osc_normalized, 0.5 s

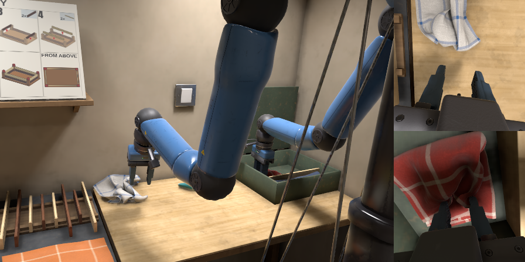R 573 -247 31, 3 0 -100, -99 10 -3, 32. L 536 269 108, 31 0 -95, -17 -98 -6, 44. Base. Camera -424 577 549, 85 -45 -26, -45 -89 5

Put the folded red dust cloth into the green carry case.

[-0.005, 0.001, 0.000, 0.000, 0.000, 0.000, 0.69, 0.000, 0.000, 0.000, 0.000, 0.000, 0.000, 0.06, 0.000, 0.000, 0.000]
